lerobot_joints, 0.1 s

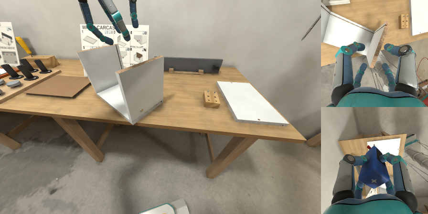R joints 94 70 -73 17 86 -107 -140, 471 -665 423, 0 0 -100, -29 96 0, 34, tips 0 -24 122, 23 0 122, 0 24 122, -25 0 122. L joints 83 32 -64 91 -97 73 -3, 493 -13 288, 17 -37 -91, 17 -90 40, 60, tips 0 37 123, 37 0 123, 0 -37 123, -36 0 123. Torso joints 526. Base. Head -15 42. Camera 157 -22 326, 72 -19 -67, -26 -97 0
{"right_j1.pos": 93.8, "right_j2.pos": 69.6, "right_j3.pos": -73.0, "right_j4.pos": 17.1, "right_j5.pos": 86.2, "right_j6.pos": -107.1, "right_j7.pos": -139.7, "right_grip.pos": 27, "right_thumb_x.pos": 0.0, "right_thumb_y.pos": -23.7, "right_thumb_z.pos": 121.7, "right_index_x.pos": 22.6, "right_index_y.pos": 0.0, "right_index_z.pos": 122.3, "right_middle_x.pos": 0.0, "right_middle_y.pos": 24.1, "right_middle_z.pos": 122.1, "right_ring_x.pos": -25.4, "right_ring_y.pos": 0.0, "right_ring_z.pos": 122.0, "left_j1.pos": 82.7, "left_j2.pos": 31.6, "left_j3.pos": -64.2, "left_j4.pos": 90.7, "left_j5.pos": -96.9, "left_j6.pos": 73.2, "left_j7.pos": -3.2, "left_grip.pos": 48, "left_thumb_x.pos": 0.0, "left_thumb_y.pos": 37.0, "left_thumb_z.pos": 122.8, "left_index_x.pos": 36.7, "left_index_y.pos": 0.0, "left_index_z.pos": 123.4, "left_middle_x.pos": 0.0, "left_middle_y.pos": -36.5, "left_middle_z.pos": 123.3, "left_ring_x.pos": -36.4, "left_ring_y.pos": 0.0, "left_ring_z.pos": 122.9, "t1.pos": 525.8, "forward.pos": 0.0, "left.pos": 0.0, "turn_left.pos": 0.0, "pan.pos": -15.0, "tilt.pos": 42.0}

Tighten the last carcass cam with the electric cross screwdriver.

{"right_j1.pos": 94.0, "right_j2.pos": 69.6, "right_j3.pos": -73.0, "right_j4.pos": 17.0, "right_j5.pos": 86.1, "right_j6.pos": -107.2, "right_j7.pos": -139.7, "right_grip.pos": 16, "right_thumb_x.pos": 0.0, "right_thumb_y.pos": 13.7, "right_thumb_z.pos": 92.0, "right_index_x.pos": -24.5, "right_index_y.pos": 1.0, "right_index_z.pos": 74.3, "right_middle_x.pos": -1.0, "right_middle_y.pos": -23.9, "right_middle_z.pos": 72.1, "right_ring_x.pos": 23.6, "right_ring_y.pos": 1.0, "right_ring_z.pos": 72.1, "left_j1.pos": 82.8, "left_j2.pos": 30.3, "left_j3.pos": -67.6, "left_j4.pos": 94.1, "left_j5.pos": -101.8, "left_j6.pos": 71.2, "left_j7.pos": -13.3, "left_grip.pos": 48, "left_thumb_x.pos": 0.0, "left_thumb_y.pos": 37.1, "left_thumb_z.pos": 122.8, "left_index_x.pos": 36.9, "left_index_y.pos": 0.0, "left_index_z.pos": 123.4, "left_middle_x.pos": 0.0, "left_middle_y.pos": -36.8, "left_middle_z.pos": 123.3, "left_ring_x.pos": -36.6, "left_ring_y.pos": 0.0, "left_ring_z.pos": 122.9, "t1.pos": 525.9, "forward.pos": 0.2, "left.pos": 0.0, "turn_left.pos": 0.0, "pan.pos": -14.8, "tilt.pos": 42.0}
